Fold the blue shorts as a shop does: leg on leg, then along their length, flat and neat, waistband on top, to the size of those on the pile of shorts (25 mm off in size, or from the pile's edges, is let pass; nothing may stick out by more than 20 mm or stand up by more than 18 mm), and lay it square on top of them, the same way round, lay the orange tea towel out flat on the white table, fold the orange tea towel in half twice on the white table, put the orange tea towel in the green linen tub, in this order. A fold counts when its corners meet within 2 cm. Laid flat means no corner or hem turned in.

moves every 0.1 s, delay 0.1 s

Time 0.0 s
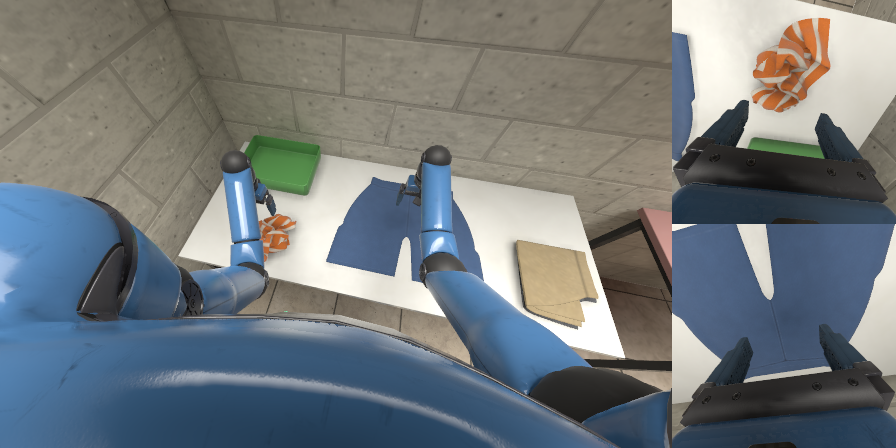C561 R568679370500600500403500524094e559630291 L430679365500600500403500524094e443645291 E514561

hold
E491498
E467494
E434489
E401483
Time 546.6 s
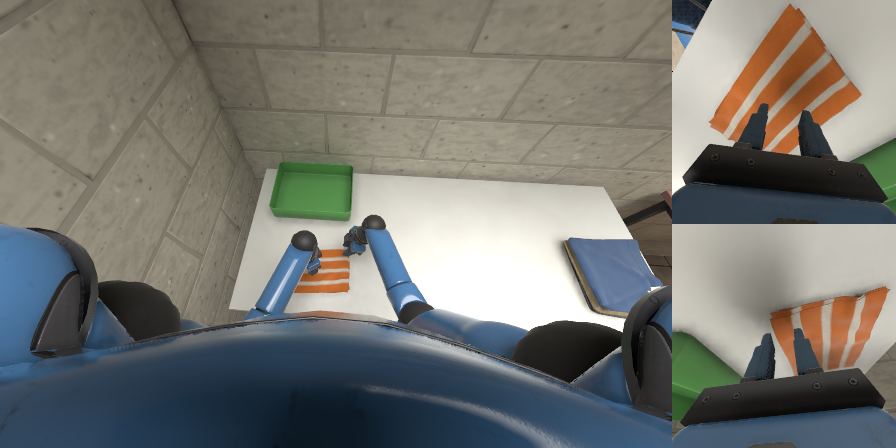C562 R508722340466594501494499400029e547647264 L473718322499600500451500587044e443650248 E505562

R496500502498497492500 L479503523500517502500
R496500502498498491504 L480504523499517501500
R495502502498499489500 L481506523498517500500
R495503503498499488503 L482508521497516499500
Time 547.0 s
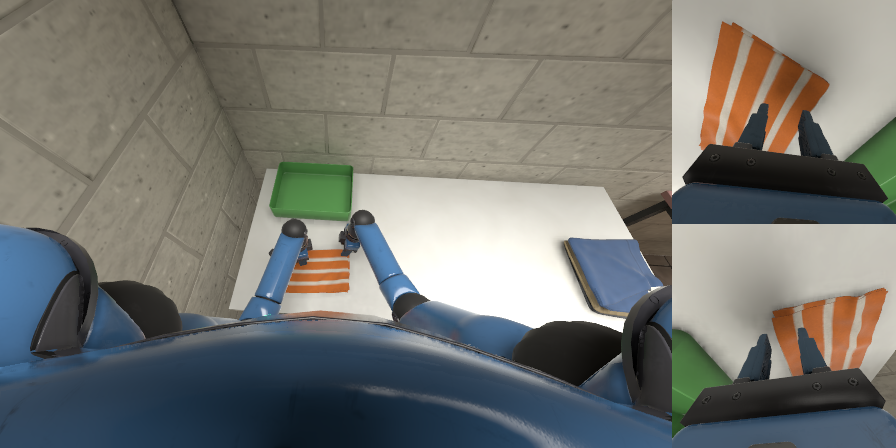C562 R506723341479598497497496400039e544646269 L463720332497600499476501597044e446650255 E505562

R495506502497499489500 L484511519496515498500
R494507502497500490500 L486512518496513498500
R495506502498500492500 L489511514497510499500
R496505502499500494500 L492509510498508499500
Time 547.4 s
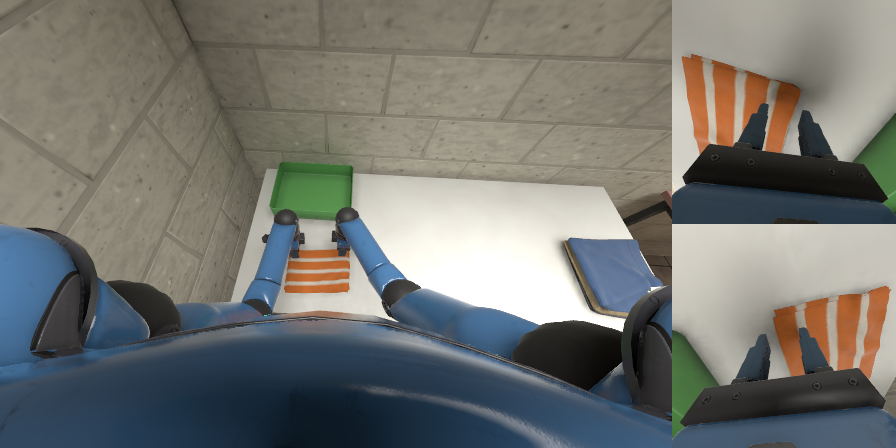C562 R504726342496600493497492400042e538642276 L457725341499600493498507600044e447649266 E505562

R498503501499500496500 L496504505
R500500499499500499503 L499500501500501500500
R500499499
hold
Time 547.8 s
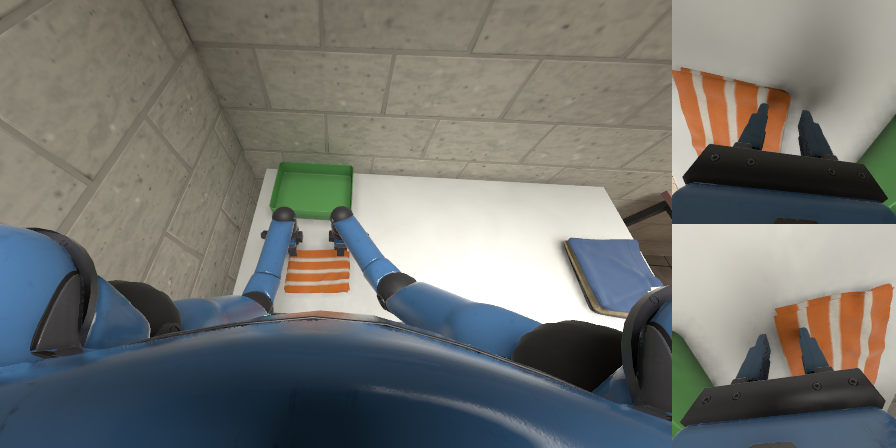C562 R503727343500600491497491400043e535640280 L455727343500600491503509600044e447648271 E505562

hold
hold
R500501500 L500501501
R500503500 L500504500
R500505500 L501505500
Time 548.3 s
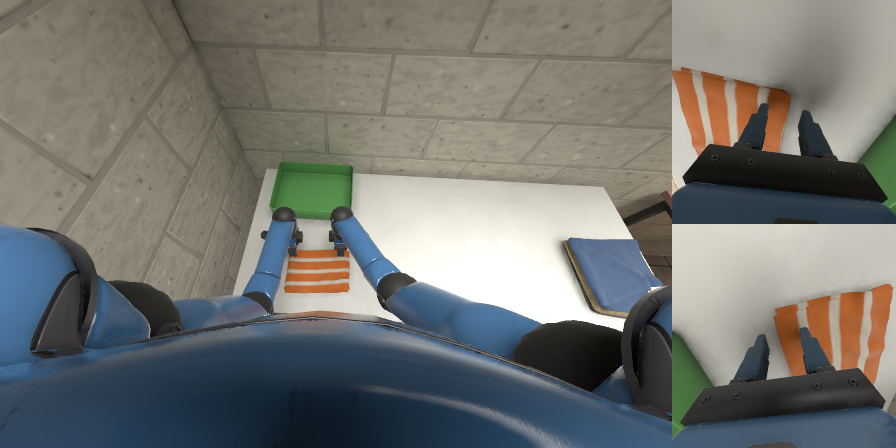C562 R503727343500600491497491400045e535640280 L455727343500600491503509600044e447648271 E505562

R500505500 L501505500
R500505500 L500505500
R500505500501500500500 L500505500
R500505500 L500505501
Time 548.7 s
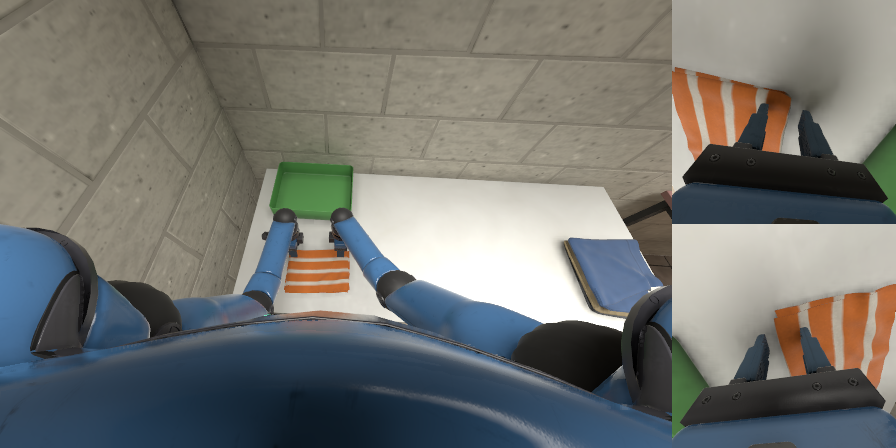C562 R503729343500600491497491400045e534639282 L455729343500600491503509600044e447648272 E505562

R500505500 L500505500
R500505500 L500505500
R500505500 L500505500
R500503500 L500503500
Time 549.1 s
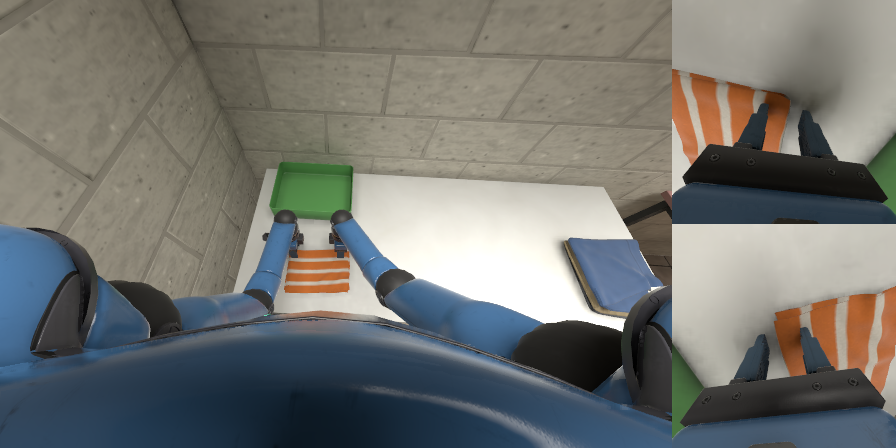C562 R503732343500600492497492400045e534639282 L455732343500600491503509600044e447648273 E505562

hold
hold
L500500499
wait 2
L500500499
hold
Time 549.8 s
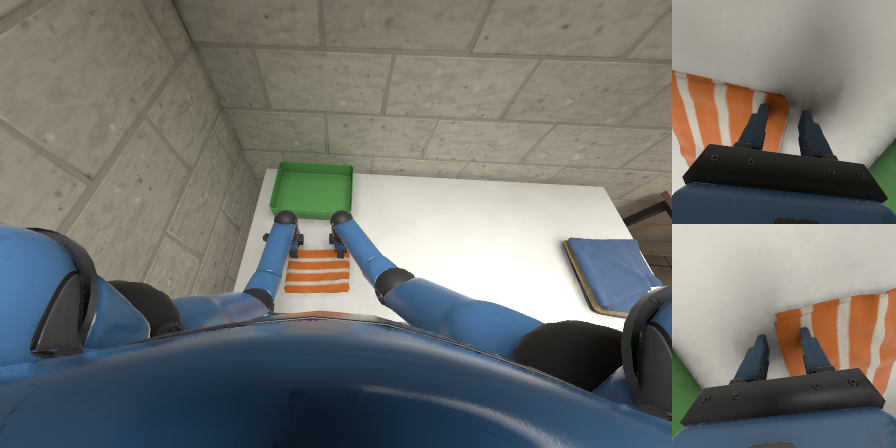C562 R503733343500600492497492400045e534639283 L455733343500600492503508600044e447648273 E505562

hold
hold
R500501500 L501501500
R500502500 L501502500
R500503500 L500503500
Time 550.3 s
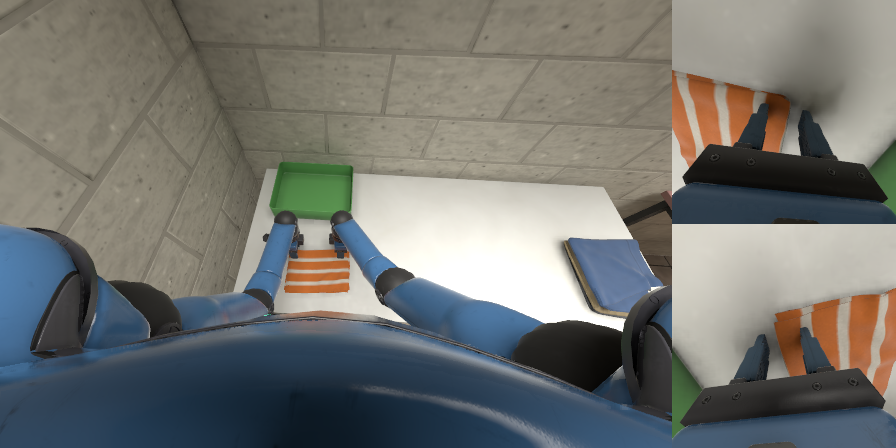C562 R503733343500600492497492400045e534638283 L455733343500600492503508600044e447648273 E505562

R500503500 L500503500
R500503500 L500503500
R500504500500500500493 L500503500500500500495
R500503499 L500503499
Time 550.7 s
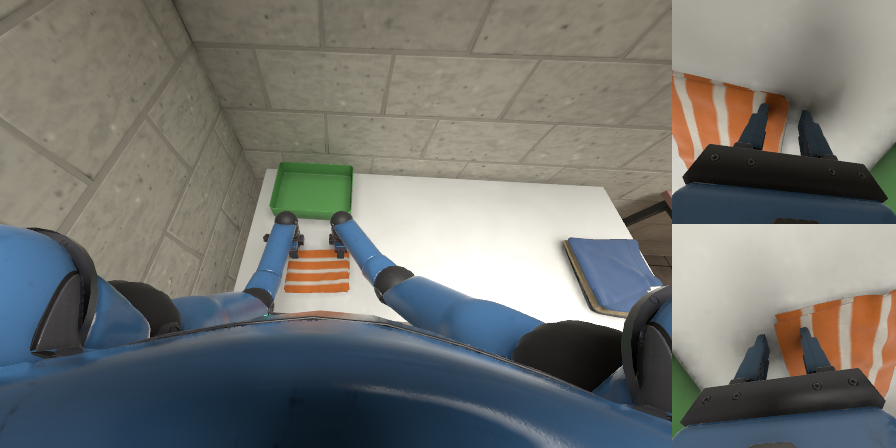C562 R503734343500600492497492400045e533638284 L455734343500600492503508600044e447648274 E505562

R500503499499500500487 L500503499499500500488
R500503498 L500503498
R500503496499500500482 L500503497499500500483
R500503496499500500500 L499503495498501500500
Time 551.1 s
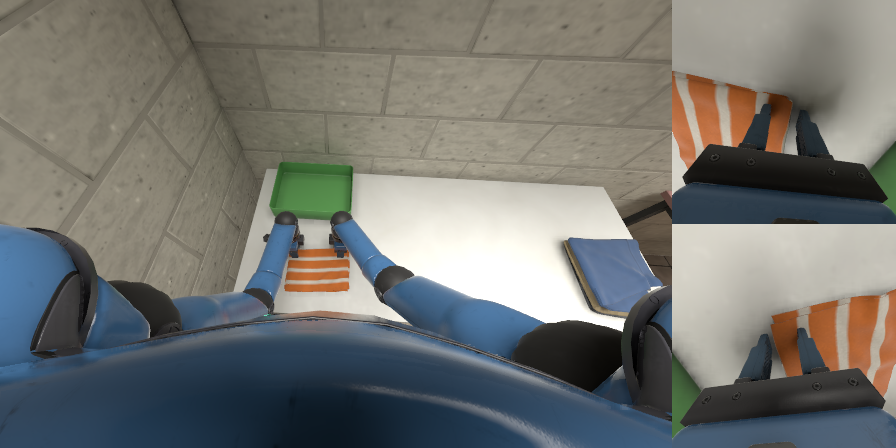C562 R503734343500600492496492400032e533638284 L455734343500600492503508600032e447648273 E505562

R500503496499500500493 L499503495498501500494
R500503495498500500500 L500503495498500500500
R500503496498500500496 L500503495498500500495
R500503496 L499503495498500500500
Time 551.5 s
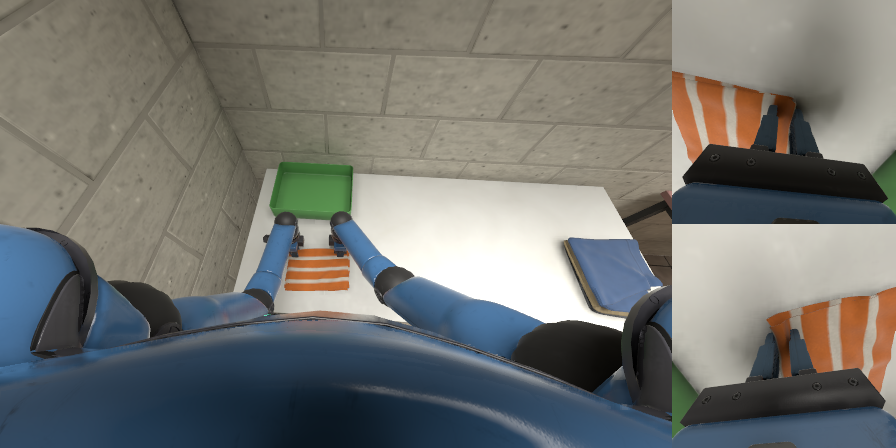C562 R503734342500599490496490401020e533638284 L455734342500600490504510599021e447648273 E505562

R501503496499500500492 L499504496498500500491
R501503495498500501492 L500504495498500500491
R500503494498500501494 L500504493499500500495
R500503495499500500494 L499504494499500500495
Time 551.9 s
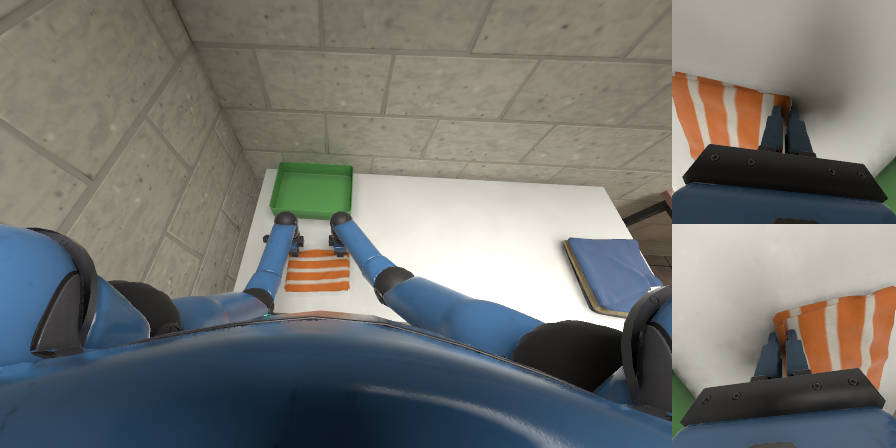C562 R503734340500599488496488401012e533638284 L455734340500599488504512599011e447648273 E505562

R501503497500500500494 L499504497499500500495
R501504498
hold
L499504497
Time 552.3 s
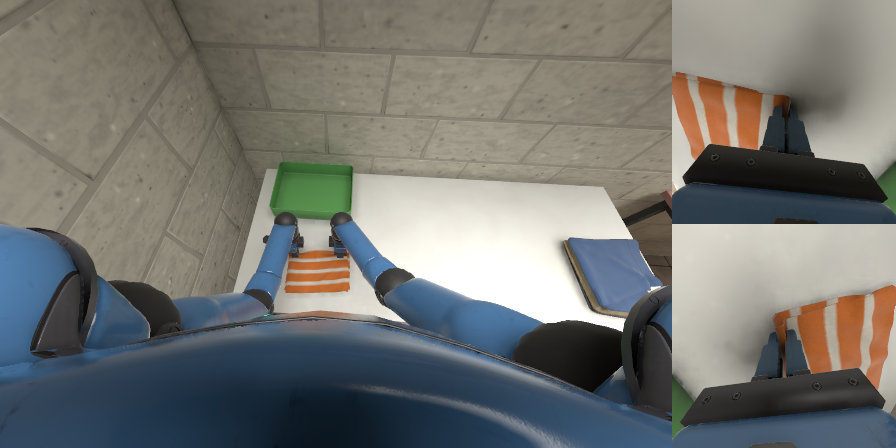C562 R503734340499599488496488401011e533639283 L455733340500599487504513599007e447648273 E505562

hold
hold
R501497499502500500500 L500496499502500501500
R501489500505500500500 L500488500505500501490
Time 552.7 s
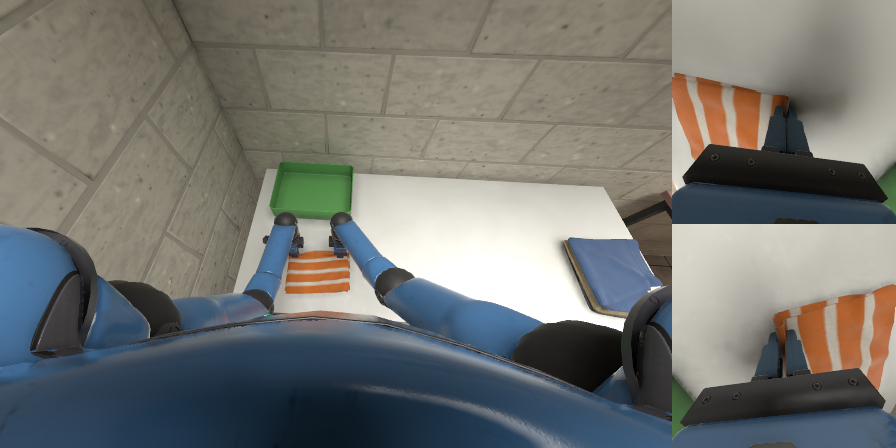C562 R503734340500599488496488401011e533639283 L455734339500599487504513599006e447648273 E505562

R501481502508500500500 L500481503508500500500
R501477504510501499500 L501477505510501500500
R501476505511502499500 L501476508512501500500
R501477508512501499500 L501477510513501499500
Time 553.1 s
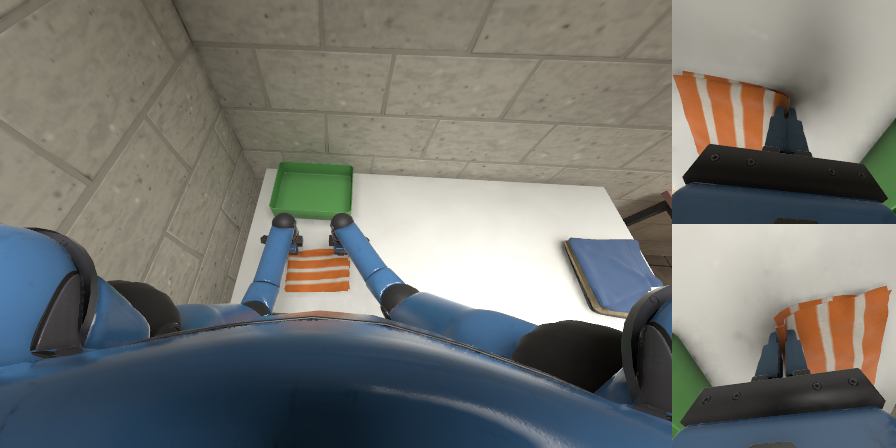C562 R503726340500600499496499400011e537643273 L455726340499600498504502600004e447649264 E505562

R501478510513501499500 L502478513513502499500
R502478512513502499500 L502478515513502499500
R503478513513503499500 L502478517513502499500
R502478515513503499500 L502478519513502499500
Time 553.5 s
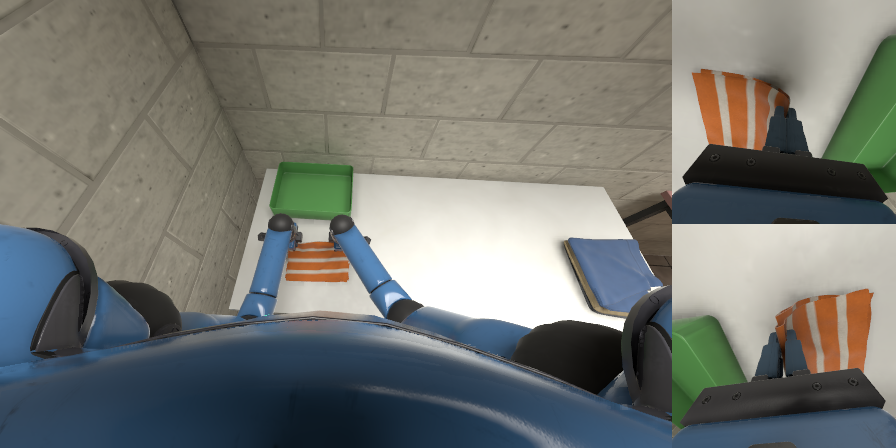C562 R504716345502598518493518402011e541647265 L456716346501598518507482598004e446650256 E505562

R503479517513502499500 L503479521513503499500
R504482518512502499500 L504481523512503499500
R504486518511503499500 L505485523511503499500
R504489517509503499500 L505489522509502499500
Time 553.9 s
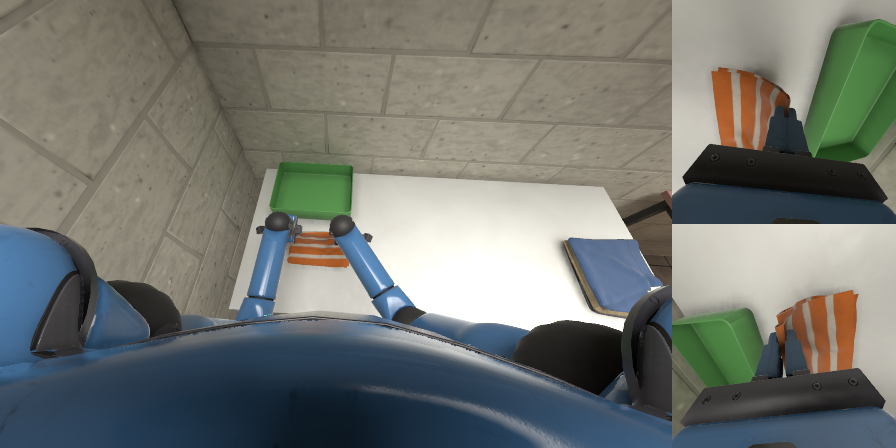C562 R505707352504593536490536407011e542648261 L458707355504593536510464593004e445650255 E505562

R504492514506502499500 L504493518507502499500
R503495511505502499500 L503495513505502499500
R502497505 L502497506
L501499501501500500500
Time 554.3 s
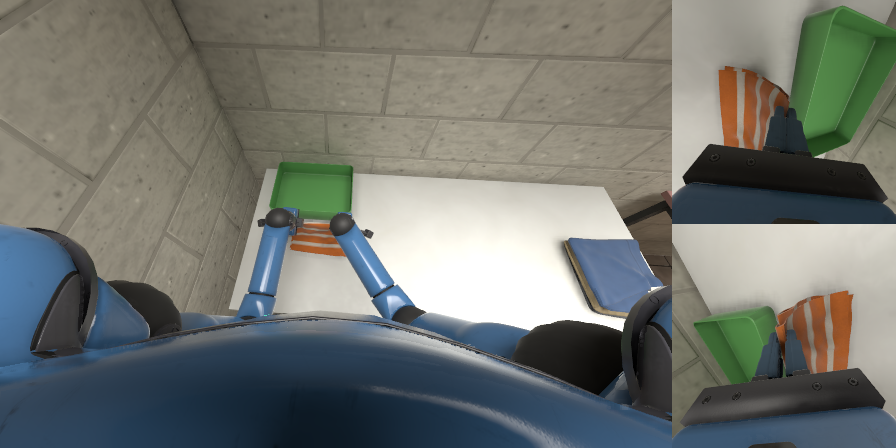C562 R507703358507589546487546412011e542647261 L459703363506589546512454588004e446650257 E505562

hold
hold
hold
hold
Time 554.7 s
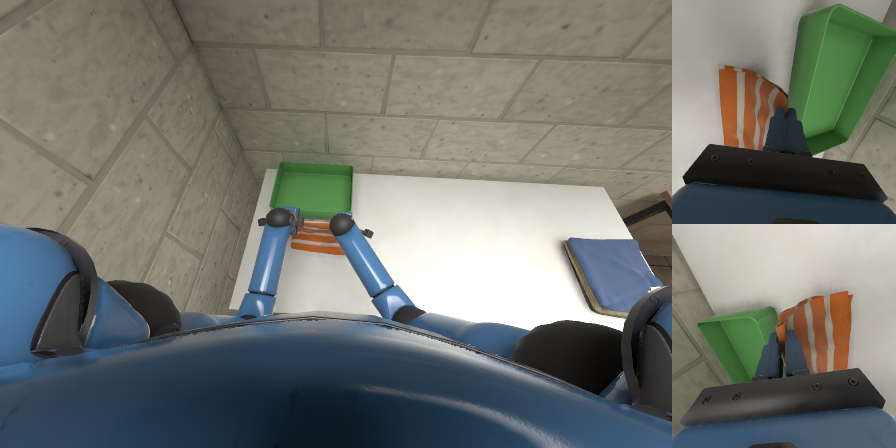C562 R507703358507588546487547413011e542647262 L460703363506588546512453587004e446650257 E505562

hold
B505500505
R500500500 B514501513
B522502520
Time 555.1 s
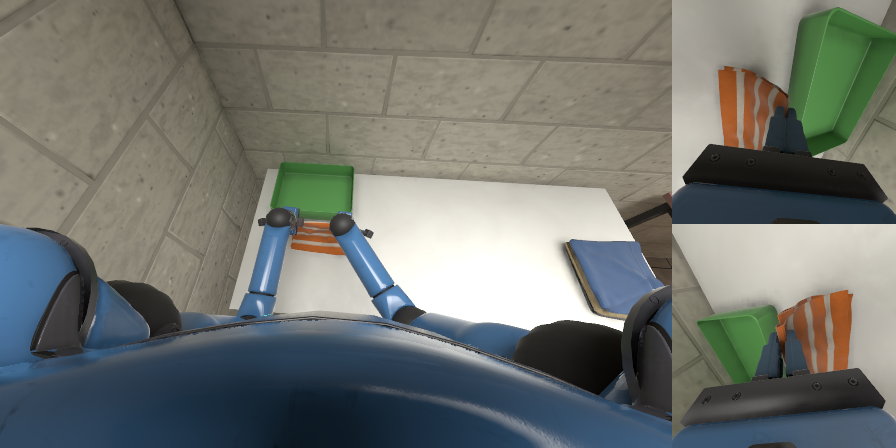C562 R507703359507588547487547413011e542647262 L460703364506588547512453587004e446650258 E505562

B525503523
B525503523
B520502519
B512501511
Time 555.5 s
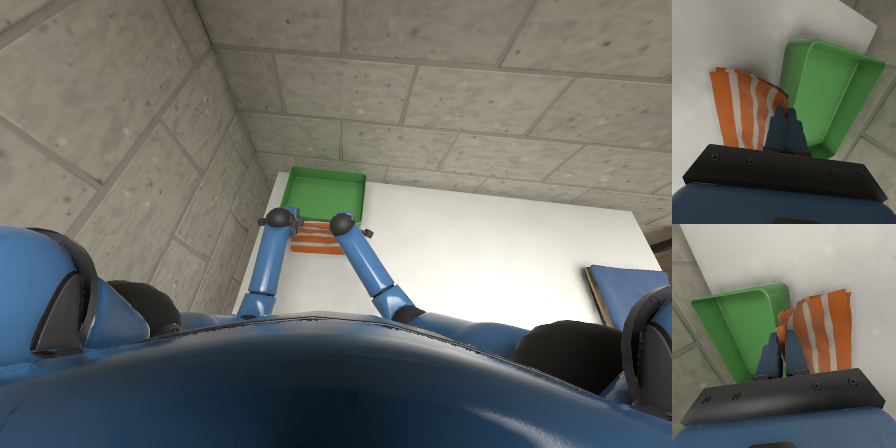C562 R507703358507589546487546412011e542647258 L460703363506589546512454588004e446650254 E505562

hold
hold
hold
L500499500
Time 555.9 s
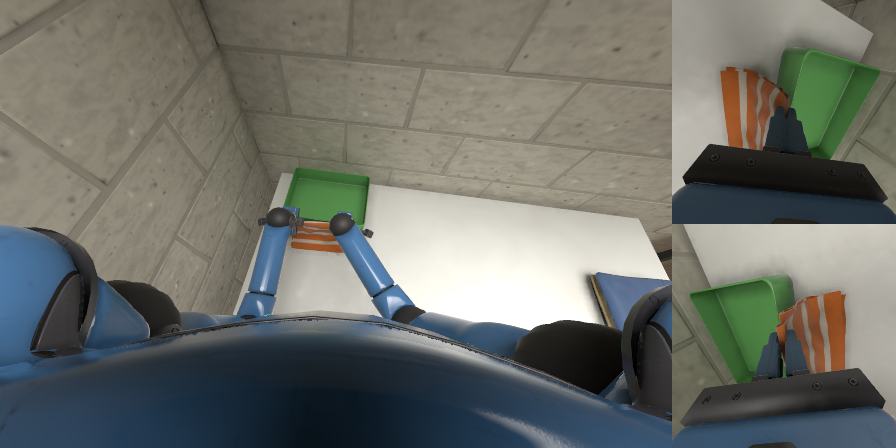C562 R507703359507588546487547413011e542647263 L460703364506588546512453587004e446650258 E505562

hold
hold
hold
hold
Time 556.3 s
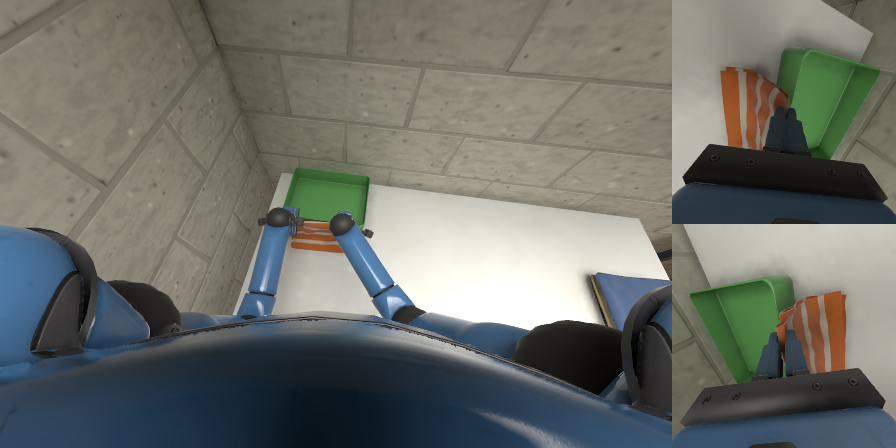C562 R507703358507588546487547412011e542647261 L460703363506589546512453588004e446650256 E505562

hold
hold
hold
hold
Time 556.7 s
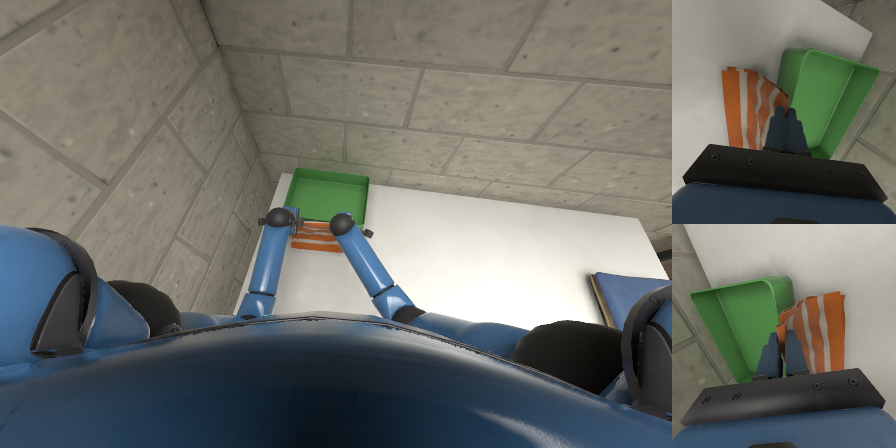C562 R507703359507588546487547413011e542647262 L460703364506588546512453587004e446650258 E505562

hold
hold
Re500504500 Le500504500
R500498499e500508500 L500498499e500508500
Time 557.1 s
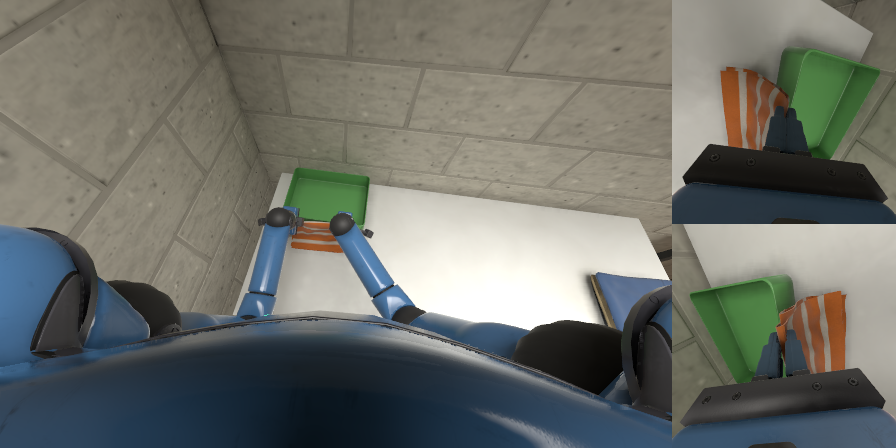C562 R507703358507588546487547412011e542647261 L460703363506588546512453588004e446650257 E505562

Re500510500 Le500510500
Re500511500 Le500511501
Re500513500 Le500513501
Re500514501 Le500515501
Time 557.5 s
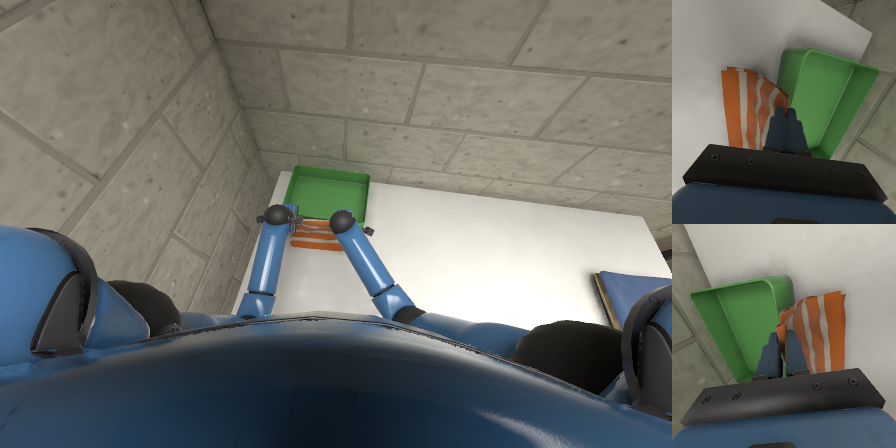C562 R507698358507588546487547413011e542647262 L460698363506588546512453588004e446649257 E505562

Re499516501 Le500516502
Re499517502 Le500518503
Re499519502 Le500519503
Re499519503 Le500520504
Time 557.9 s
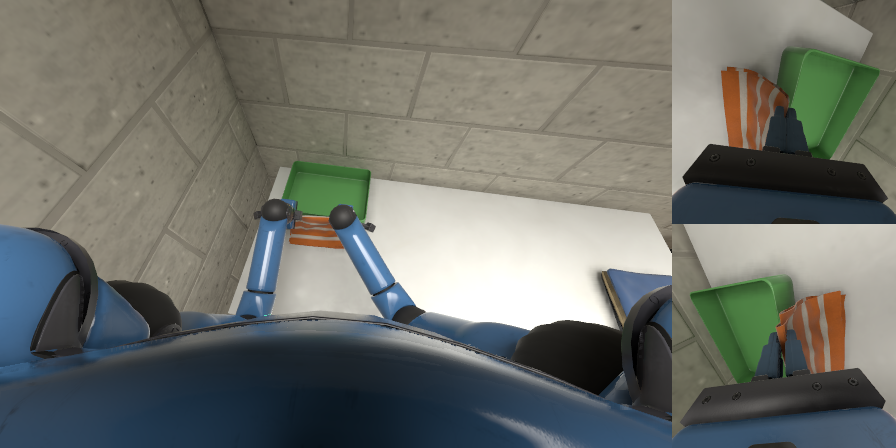C562 R507691358507588546487547413011e542646262 L460690363506588546512453588004e446649258 E505562

Re498519503 Le501520505
Re498519504 Le501520505
Re498519504 Le501520505
Re498519504 Le501520506
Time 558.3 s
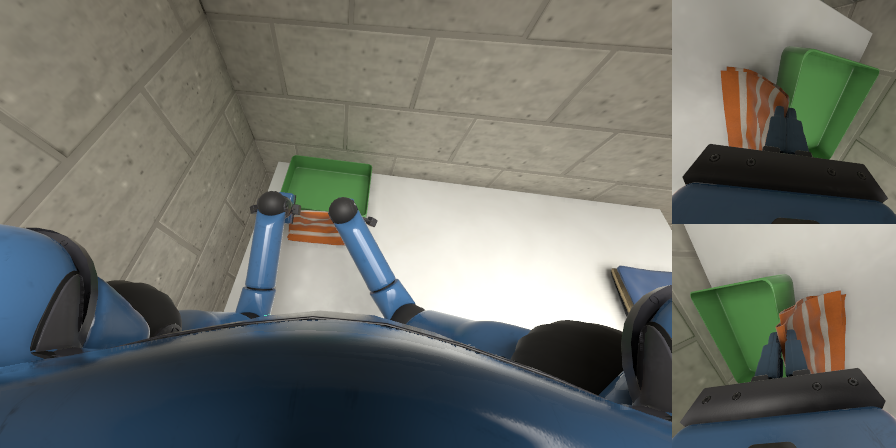C562 R507681358507588546487547413011e541646263 L460681363506588546512453588004e446649259 E505562

Re497519505 Le501520507
Re497519506 Le501520508
Re497519506 Le501520508
Re496518506 Le501519508
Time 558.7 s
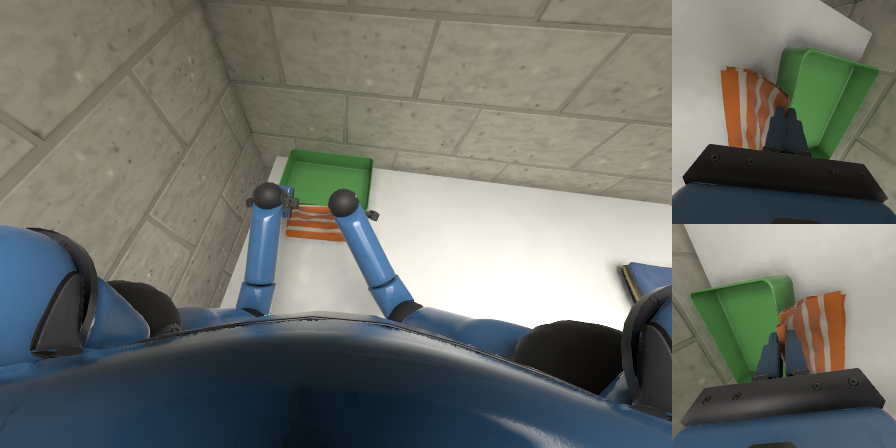C562 R507672358507588546487547413011e540645265 L460672363506588546512453588004e446648262 E505562

Re496517506 Le501519509
Re496517507 Le501519510
R500500500e496516507 Le501517509
Re497513506 L500500500e501514508
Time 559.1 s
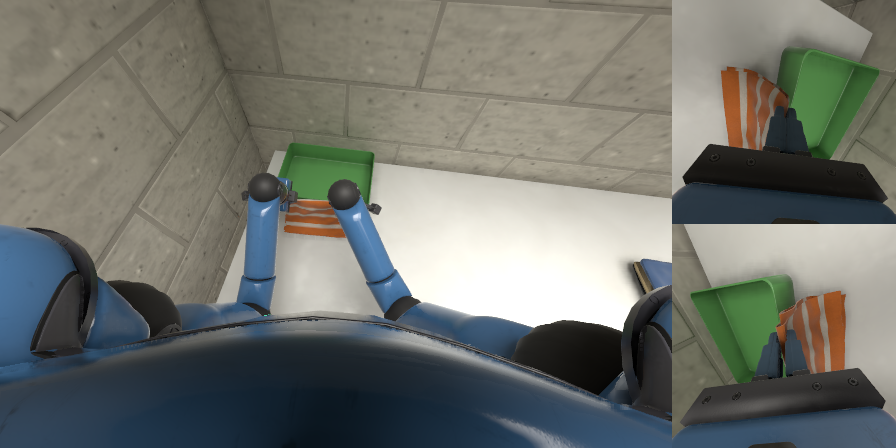C562 R507663358507588546487547413011e538644268 L460663363506588546512453588004e447648266 E505562

Re497511505 Le501511507
Re498509504 Le501509505
Re498507503 Le501507504
R500501500
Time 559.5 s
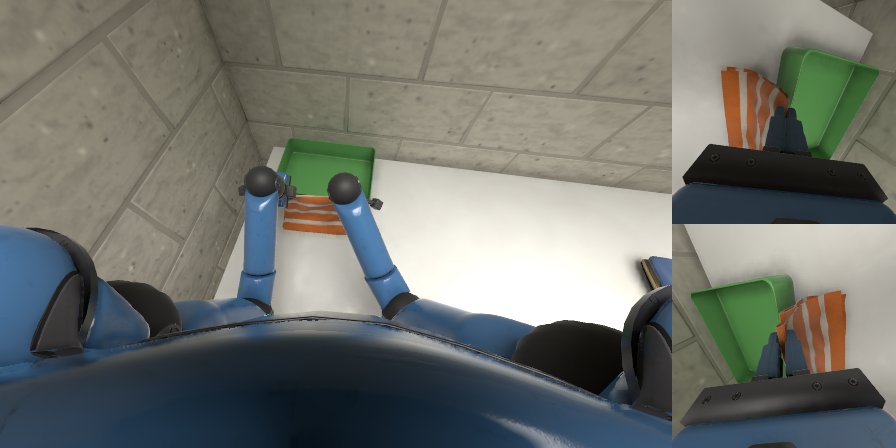C562 R507658358507588546487547413011e537644270 L460658363506588546512453588004e447648269 E505562

Re499503501 L500501500e500503502
hold
hold
hold
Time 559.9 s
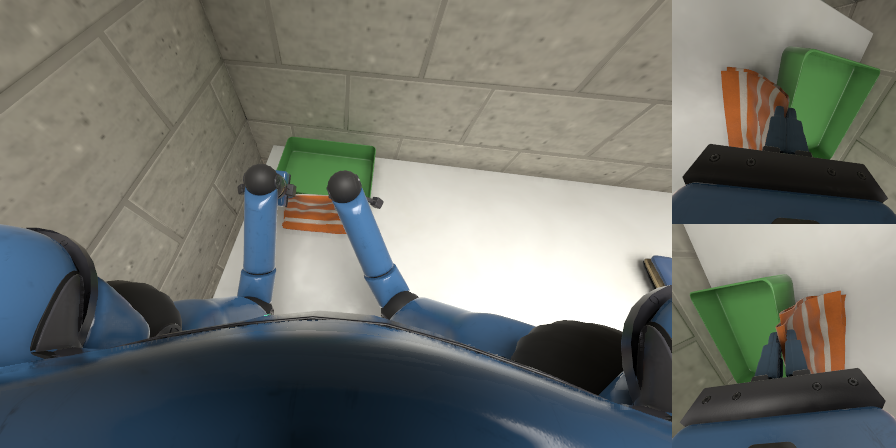C562 R507657358507588546487547413011e537644271 L460657363506588546512453588004e447648270 E505562

hold
R501500503500501500500 L502500505
R502500508 L503500511500501500500
R503501513500502500500 L504500516500502500500
R504501516 L504501520501503500500
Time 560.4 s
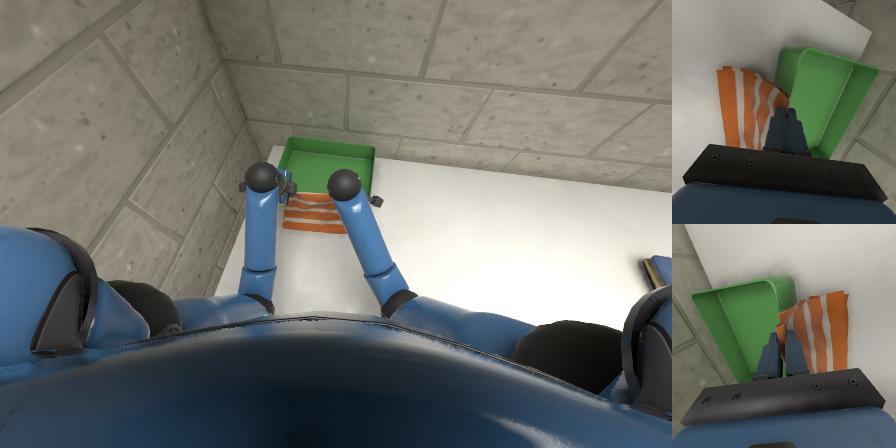C562 R507657360508588546487547413011e537644272 L460657366507589546513454588004e448648272 E505562

R505501517500502501500 L505502521501503500500
R504501517501502501500 L505501520
R504502517501502500500 L505501520500501500500
R505503518 L505502520500502500500
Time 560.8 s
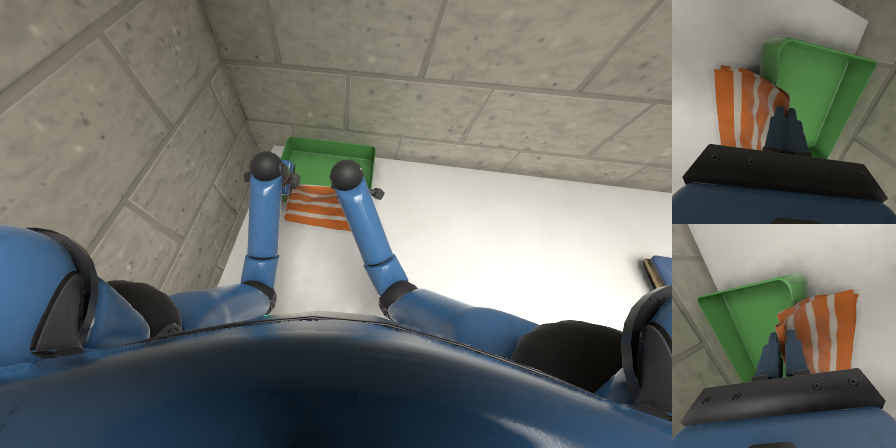C562 R509657368508588546483547413011e536642277 L462657375508588546516453587004e449646279 E505562

R505504519500501500500 L505504520
R504505518500501500500 L505505520501501500500
R504505518 L504505519
R504505518 L504505519
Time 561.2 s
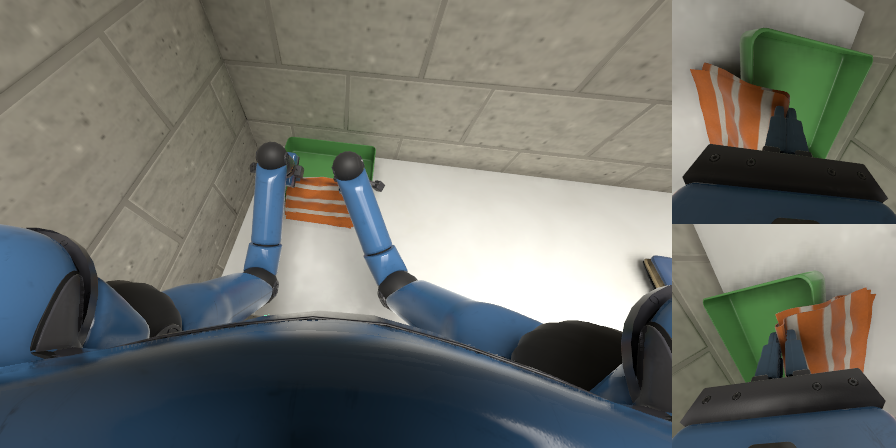C562 R511659376510588546482547414011e535639282 L465659384509588546518453587004e450643286 E505562

R504506518 L504507519
R504509518 L504508518
R504510519 L504509518
R504510518 L504510518
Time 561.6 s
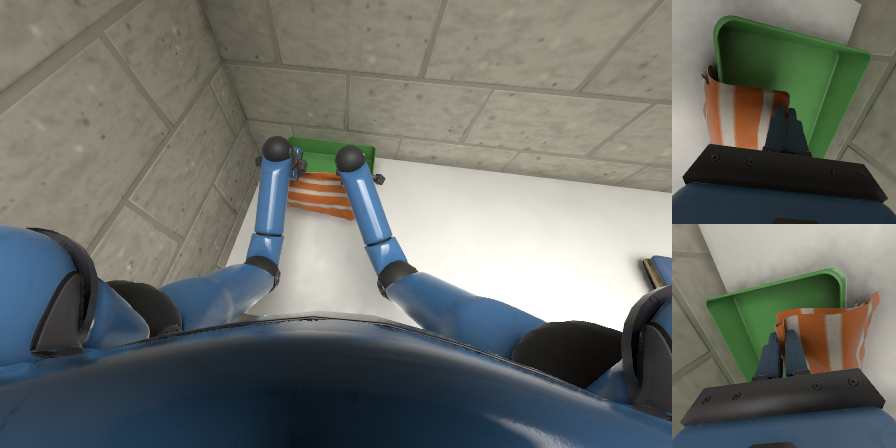C562 R513663384510588546482547414011e535637287 L466662392509588546518453586004e451641292 E505562

R503510518 L503510518
R503511517 L503511517
R503510517 L503511517
R503511516 L503511516
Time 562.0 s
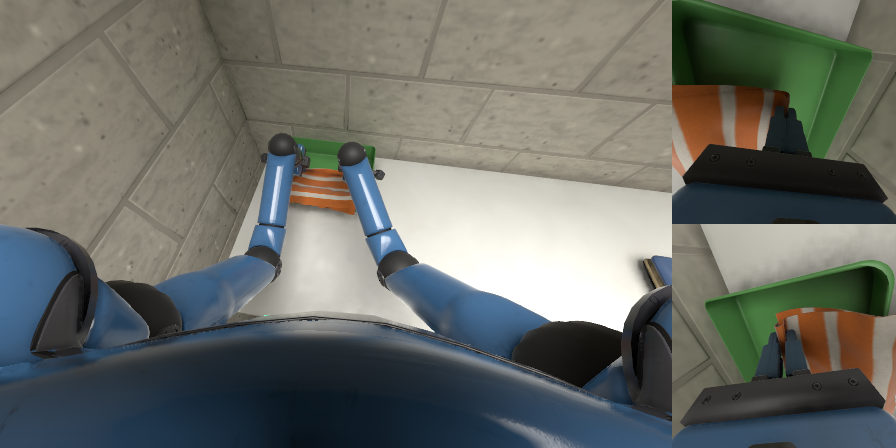C562 R515668392510588546482547414011e535634292 L468667400509588546518453586004e452638297 E505562

R503512516 L503511516
R503512516 L503512516
R503511517 L503512517
R503512516 L503512516
